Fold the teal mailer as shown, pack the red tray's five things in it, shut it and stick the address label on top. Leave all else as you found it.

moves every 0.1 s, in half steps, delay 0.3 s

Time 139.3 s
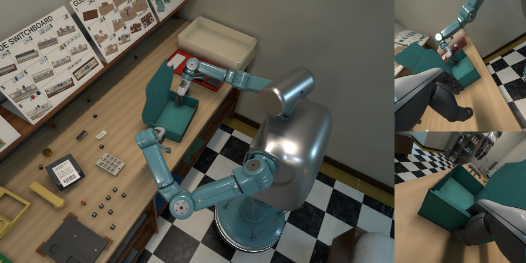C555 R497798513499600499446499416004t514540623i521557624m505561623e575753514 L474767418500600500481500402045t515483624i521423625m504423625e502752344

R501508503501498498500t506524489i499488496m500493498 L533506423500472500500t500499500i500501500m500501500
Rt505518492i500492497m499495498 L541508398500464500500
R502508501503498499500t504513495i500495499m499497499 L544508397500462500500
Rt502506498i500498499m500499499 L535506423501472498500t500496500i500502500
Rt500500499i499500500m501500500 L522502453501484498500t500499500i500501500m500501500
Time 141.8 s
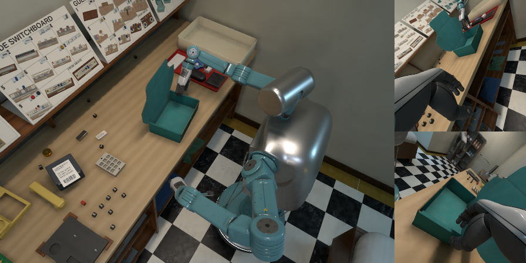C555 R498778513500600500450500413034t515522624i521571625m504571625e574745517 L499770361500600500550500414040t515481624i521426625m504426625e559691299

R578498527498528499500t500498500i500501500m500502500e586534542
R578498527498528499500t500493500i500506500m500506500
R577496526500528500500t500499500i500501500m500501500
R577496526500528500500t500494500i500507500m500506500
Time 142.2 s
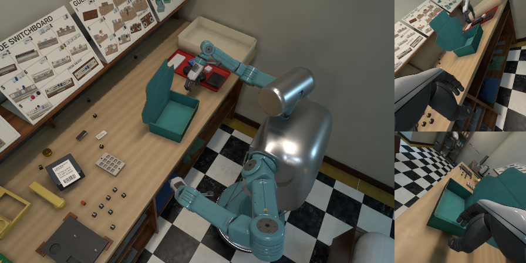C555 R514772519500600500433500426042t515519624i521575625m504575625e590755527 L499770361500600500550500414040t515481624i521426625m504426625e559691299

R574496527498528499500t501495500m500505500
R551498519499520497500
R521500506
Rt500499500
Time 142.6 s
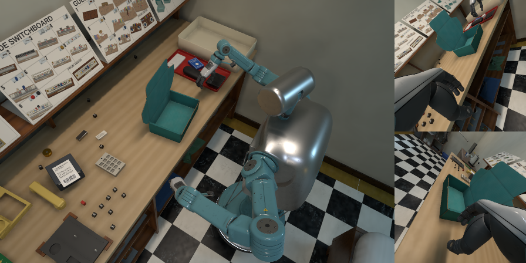C555 R528772524499600501420500440050t515514624i521579625m504579625e609760534 L499770361500600500550500414040t515481624i521426625m504426625e559691299

hold
hold
hold
hold
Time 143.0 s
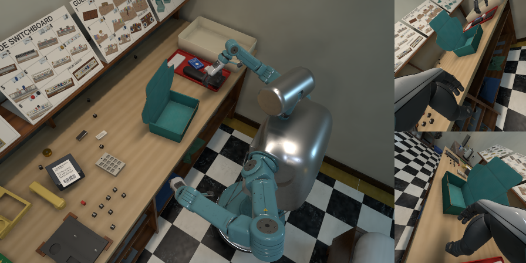C555 R537771527500600500414500450059t515510624i521584625m504584625e616761536 L499770361500600500550500414040t515481624i521426625m504426625e559691299

L501498498
R501500498
hold
hold
R526502542499520502500t500499500i500501500m500501500 L500500500
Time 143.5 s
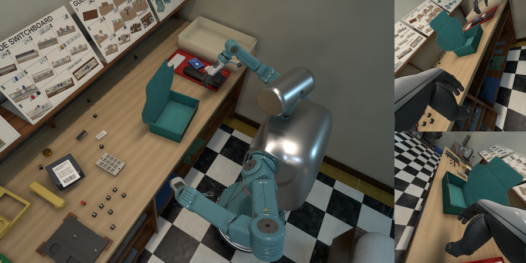C555 R537771527500600500414501450060t515509624i521584625m504584625e616761536 L499770361500600500550500414040t515481624i521426625m504426625e560691299

R553504585499542502500t500498500i500502500m500502500
R564504603500550500500t500497500i500503500m500503500
R563506602500550500500t500498500m500502500
R561506601500548500500t500497500i500503500m500503500
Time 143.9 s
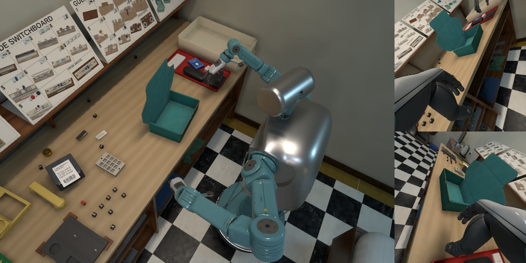C555 R539772530500600500411500455060t515509624i521584625m504584625e619760537 L499770361500600500550500414040t515481624i521426625m504426625e560691299

R563504600501548498500t500498500m500502500
R565504601501550498500t500497500i500503500m500503500
R563506602500550500500i500501500
R563506602500548500500t500497500i500503500m500503500e538488497
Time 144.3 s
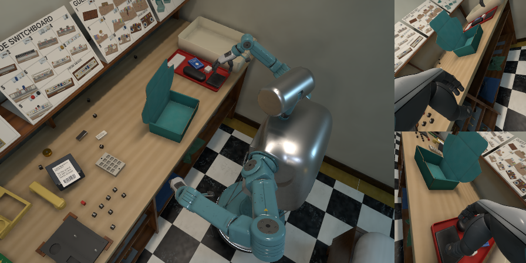C555 R553773552500600500400500490066t515507624i521587625m504587625e637757539 L499770361500600500550500414040t515481624i521426625m504426625e560691299

R563506602503548499500t500498500i500502500m500502500e529490497
R562506599503548499500t500497500i500503500m500503500
R563504600501550498500t500498500m500501500
R563506600501550498500t500497500i500503500m500503500
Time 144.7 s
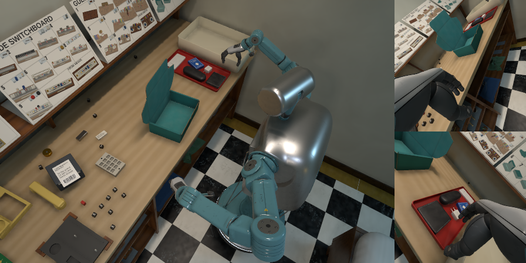C555 R569774577500600499405500531072t515503624i521590625m504591625e648753538 L499770361500600500550500414040t515481624i521426625m504426625e560692299

R563506602501548498500i500502500m500502500
R561506601503548499500t500497500i500503500m500503500
R557504594503546499500
R535504558501530498500
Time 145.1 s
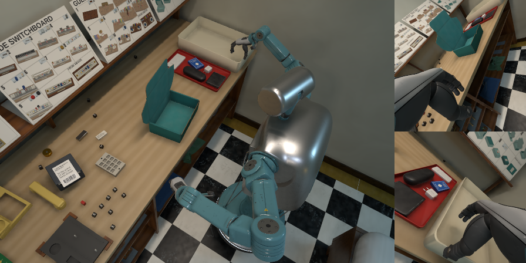C555 R582775599500600499423500564078t515500624i521594625m504593625e651750539 L499770361500600500550500414040t515481624i521426625m504426625e560691299

R511502519
hold
hold
hold
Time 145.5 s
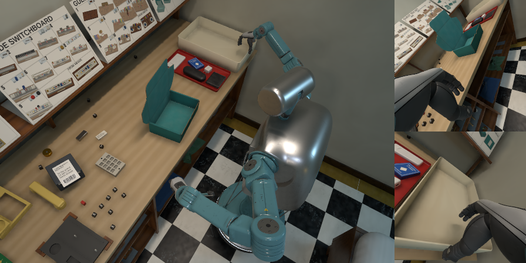C555 R592776615500600499443501582082t515498624i521596625m504595625e648748540 L499770361500600500550500414040t515481624i521426625m504426625e560691299

hold
B502499504
B506498515
B513495530
B519493544
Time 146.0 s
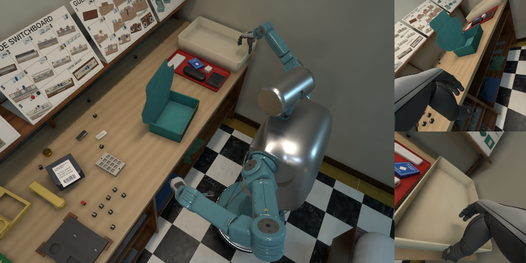C555 R592776615501600500443500582082t515498624i521596625m504595625e648748540 L499770361500600500550500414040t515481624i521426625m504426625e560691299

B524491555
B527490563
B529490568
B529490568
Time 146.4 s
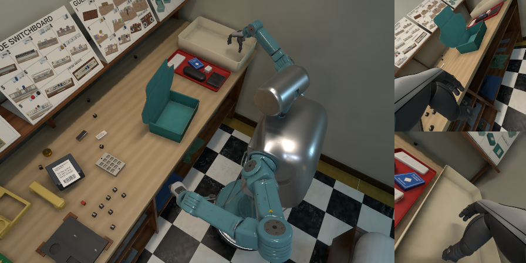C555 R576776616500600500437500578082t515498624i521596625m504595625e632748546 L500770356500600500556500417040t515481624i521426625m504426625e566691299

B528491563
B524492555
B519493545
B513495531
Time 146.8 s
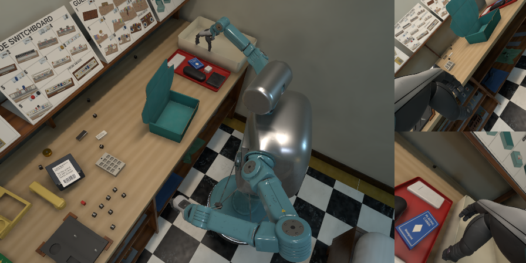C555 R519776611501600500421501562082t515498624i521596625m504595625e594748556 L504770341500600500573500432040t515481624i521426625m504426625e580691299

B506498515
hold
hold
R500500500499500502500
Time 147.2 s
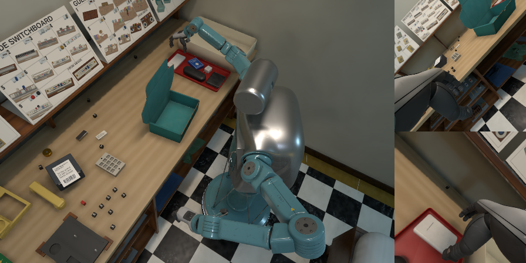C555 R487776602501600500414501551082t515498624i521596625m504595625e566748557 L507770333500600500582500442040t515481624i521426625m504426625e589692302

hold
hold
hold
R500528491
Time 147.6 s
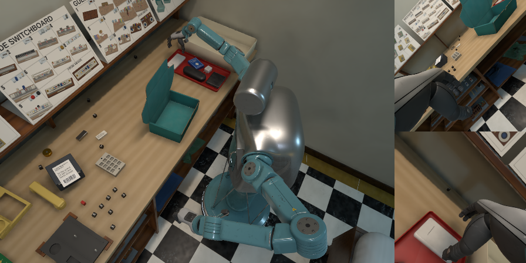C555 R484776601500600500413500550082t515498624i521596625m504595625e566748557 L508770332500600500582500443040t515481624i521426625m504426625e589691301

R500556482
R500564482
R502558487
R500554491
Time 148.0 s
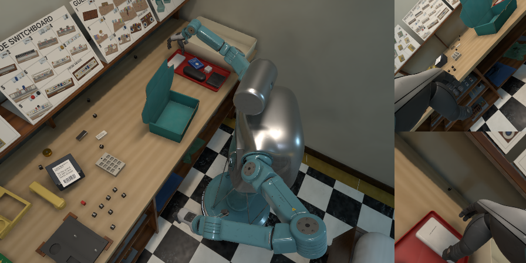C555 R484778600500600500413500550083t515498624i521596625m504595625e566749557 L508770332500600500582500443040t515481624i521426625m504426625e589691302

R499550497
R500542500
R503534499
R509520496
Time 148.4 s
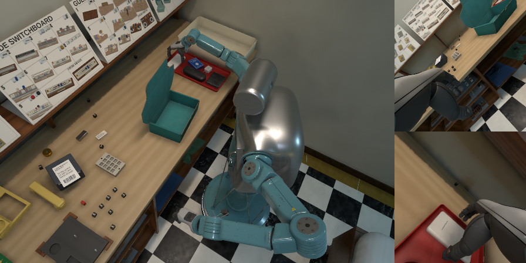C555 R484792597500600500413500550083t515498624i521596625m504595625e569754555 L508770332500600500582500443040t515481624i521426625m504426625e589691302

R514508491
R510504494
hold
hold
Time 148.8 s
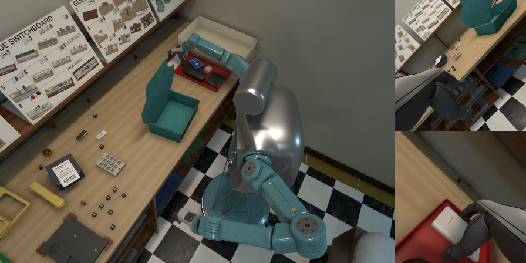C555 R485798596500600500413500550083t515498624i521596625m504596625e570757554 L508770332500600500582500443040t515481624i521426625m504426625e589691302

hold
hold
R503500499
hold
Rm501499500
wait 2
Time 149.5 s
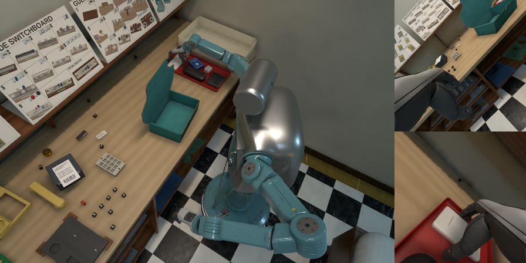C555 R486799596500600500413500549083t515498624i521596625m504596625e572757555 L508770332500600500582500443040t515481624i521426625m504426625e589691302

R499484511t500502500i500498500m500498500
R499472520500498500500t500503500i500497500m499500500
R500478518500496500500t500506501i500496501m499499500
R501498512500496500500t500501500i500499500m500498500
R501512507
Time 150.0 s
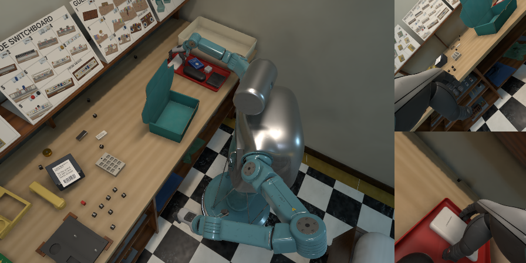C555 R486796597500600500413500549081t515499624i521595625m505595625e572757555 L508770332500600500582500443040t515481624i521426625m504426625e589691302

R499520502
R500524500
R500522500
R500514500
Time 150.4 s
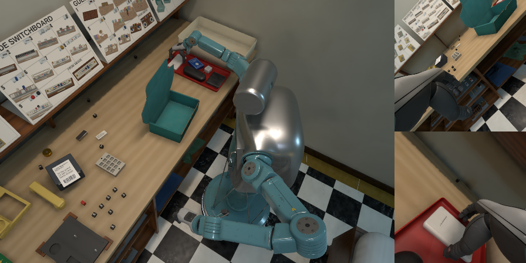C555 R486796600500600500412500547077t515501624i521593625m504594625e570756555 L508770332500600500582500443040t515481624i521426625m504426625e589691302

hold
hold
Rt500504500i500496500m500497500
Rt500509500i500491500m500492500
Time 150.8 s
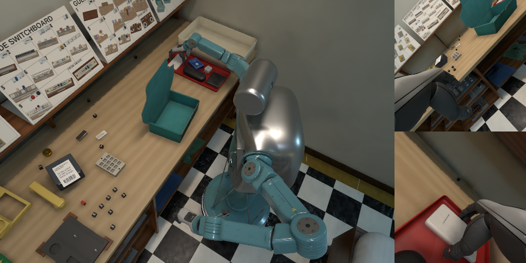C555 R486799600499600500412499548077t515501624i521593625m504592625e570757554 L508770331500600500582500443040t515481624i521426625m504426625e589691302

Rt500513500i500487500m500488500
Rt500512500i500489500m500488500
Rt500507500i500496500m499500500
Rt501520499i499490500m500497499
Rt502532496i499482499m500493499
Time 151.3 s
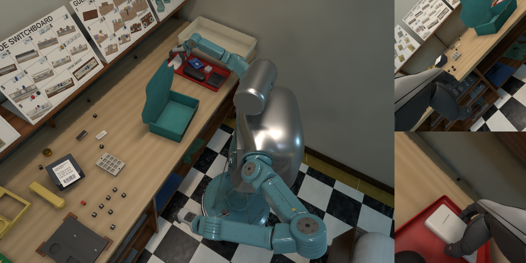C555 R486800600499600501412499547064t515507624i521586625m504586625e571757554 L508770332500600500582500443040t515481624i521426625m504426625e589691301

Rt502532495i499480498m500491499
R500500500t502533494i499478497m500488498
R500482500
R501458498
R505432489
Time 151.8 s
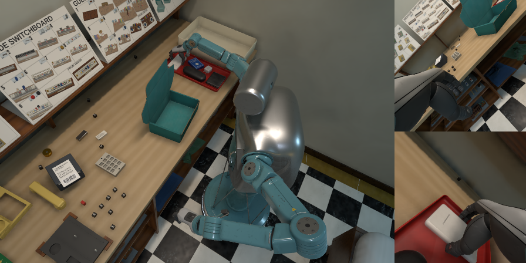C555 R486800600500600500412500547062t515509624i521586625m504586625e570757554 L508770332500600500582500443040t515481624i521426625m504426625e589691302

R511422479
R516418470
R516422468
R511450479
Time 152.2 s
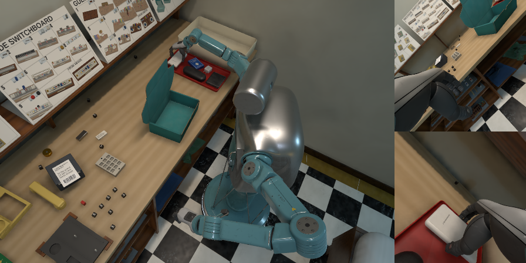C555 R487790598500600500412500548062t515509625i520585625m504586625e572754556 L508770332500600500582500443040t515481624i521426625m504426625e589691302

R504482493
hold
hold
R521496455500468500500
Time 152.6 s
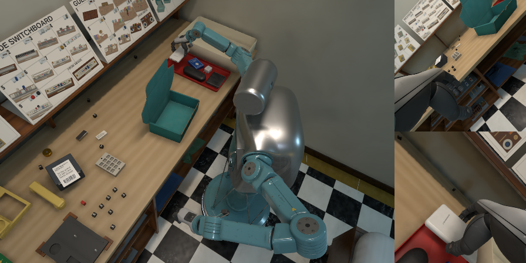C555 R489777593500600500412500548062t515509625i520585625m504586625e576749558 L508770332500600500582500443040t515481624i521426625m504426625e589691302

R544494410500438500500
R558492395500426500500
R556492394500426500500
R555494393498426499500
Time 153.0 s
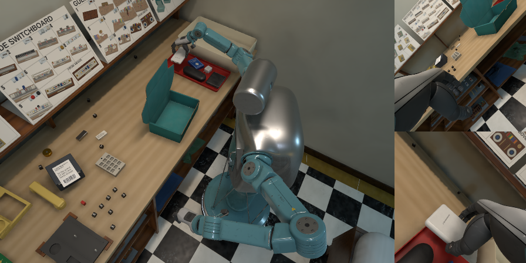C555 R492777586500600500406500533062t515509625i520585625m504586625e578750558 L508770332500600500582500443040t515481624i521426625m504426625e589691302

R553494392498424499500
R548494392498426499500
R541494393499430497500
R522498396499440497500
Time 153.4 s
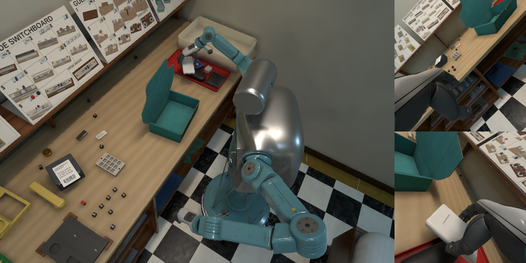C555 R504775564499600501402499479062t515509625i520585625m504586625e587760553 L508770332500600500582500443040t515481624i521426625m504426625e589691302

R499500401498450499500
R478502403498460499500
R464504403498466499500
R457504404498470499500
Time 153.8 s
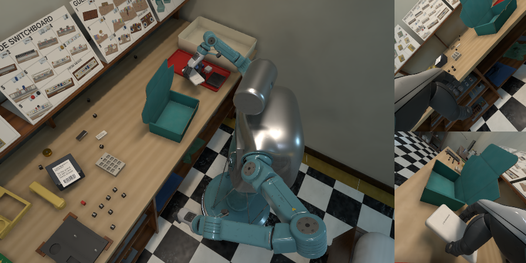C555 R511775544500600501420500440062t515509625i520585625m504586625e588763552 L508770332500600500582500443040t515481624i521426625m504426625e589691302

R456504406497472501500e439466514
R455504407497472501500t501533494i500478497e424490499
R455504407497472501500e409518480
R454504405497472501500
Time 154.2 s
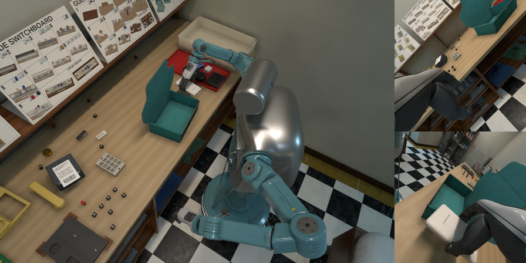C555 R503776521501600501442501419062t515509625i520585625m504586625e580755556 L508770332500600500582500443040t515481624i521426625m504426625e589691302

R456504410497474501500
R473500443499482502500
R492498480
R501498498
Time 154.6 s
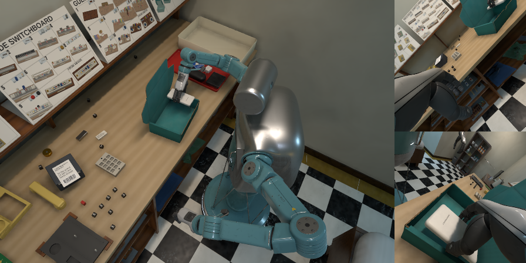C555 R494777501501600500460500408062t514509625i521585625m504586625e561758552 L508770332500600500582500443040t515481624i521426625m504426625e589691302

hold
hold
hold
R505524503500502500500
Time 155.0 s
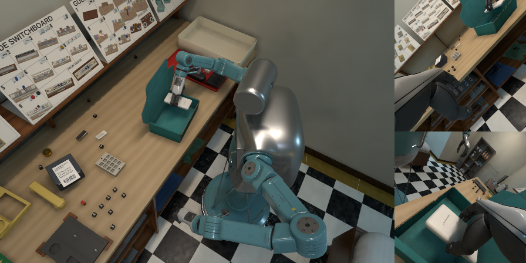C555 R492777496500600500465500406062t514509625i521585625m504586625e553760548 L508770332500600500582500443040t515481624i521426625m504426625e589691301

R509552505500504500500
R507564504
R504562502
R500560500
R500554500
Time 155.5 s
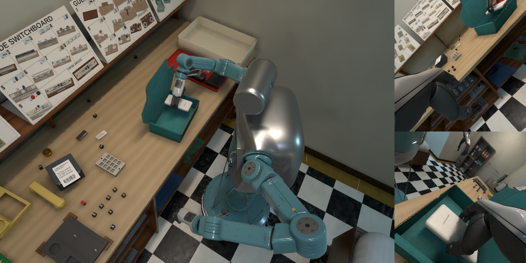C555 R492781496500600500464500407062t514509625i521585625m504586625e557762549 L508770332500600500582500443040t515481624i521426625m504426625e589691301

R500542500
R502528501
R500514500
hold
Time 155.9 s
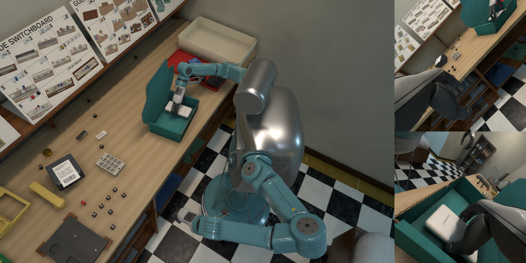C555 R493796496500600500463500407062t514509625i521585625m504586625e561766548 L508770332500600500582500443040t515481624i521426625m504426625e589691301

hold
hold
R500498500
hold
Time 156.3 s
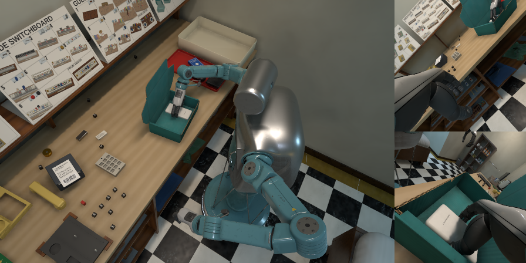C555 R493800497500600500463500407062t514509625i521585625m504586625e562767547 L508770332500600500582500443040t515481624i521426625m504426625e589691301

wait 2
R500500500t502520498i500487499m500493499
Rt500503500i500498500m500499500
Rt500499500i500501500m500501500
Rt500499500i500501500m500502500
Rt500499500i500502500m500502500
Rt500498500i500502500m500502500
Rt500492500i500507500m500507500
Rt501493500m500505500
Rt501496500i500503500m500503500
Rt501500500
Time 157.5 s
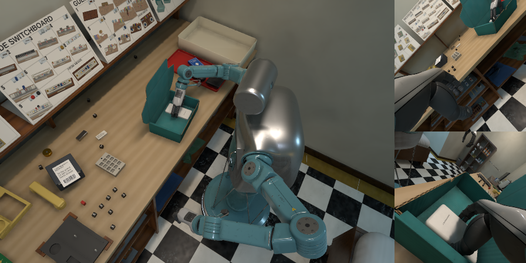C555 R493800497500600500463500407068t514505624i521588625m504589625e562767547 L508770332500600500582500443040t515481624i521426625m504426625e589691301

R500484500
R500444500t500501500
R502410501
R501398503
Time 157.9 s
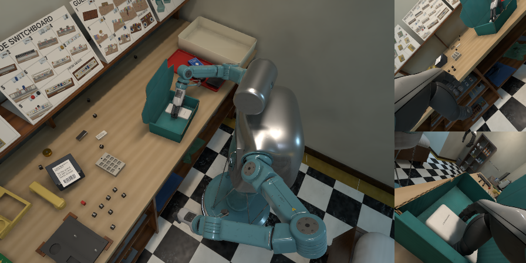C555 R493800497500600500463500407079t515500625i521593625m504594625e562767547 L508770332500600500582500443040t515481624i521426625m504426625e589691301

R509410518500502500500
R526444554500508500500
R542474584499512497500
R549488597498512499500e594450537
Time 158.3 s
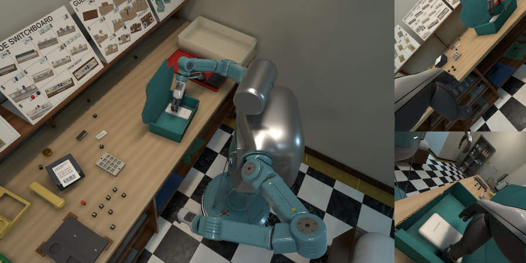C555 R493783497500600500463500407078t515500625i521593625m504594625e558762549 L508770332500600500582500443040t515481624i521426625m504426625e589691301

R547494596500512500500e588470521
R550496600501512498500e573506502
R553496608501514498500
R550498613501514498500
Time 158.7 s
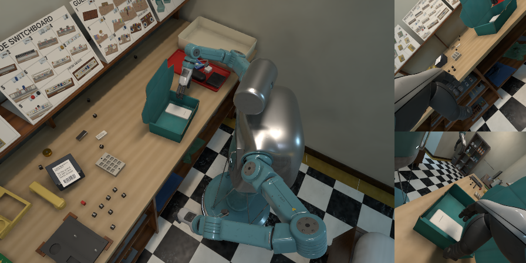C555 R501775513500600499456499410078t515500625i521593625m504593625e571752557 L508770332500600500582500443040t515481624i521426625m504426625e589691301

R544500615503516499500
R532504617503518499500
R519508620501518498500i500501500
R507512623502520496500
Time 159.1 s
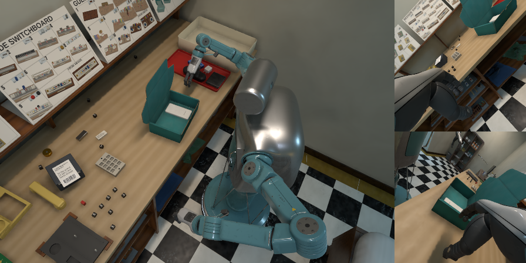C555 R511774535499600499448499415078t515500625i521593625m504593625e585756555 L508770332500600500582500443040t515481624i521426625m504426625e589691301

R500514623502522496500t500499500m500501500
R497514624501522498500
R497514620503520499500i500501500
R499512594503516499500t500499500
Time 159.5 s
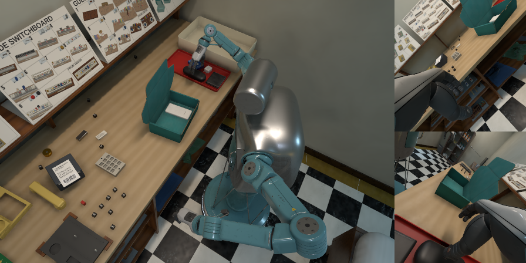C555 R516775561499600499436499423078t515500625i521594625m504593625e587756555 L508770332500600500582500443040t515481624i521426625m504426625e589691301

R498510564503512499500
R497508550503510499500
R498508548503508499500e480458508
R499506546502508501500e476460508
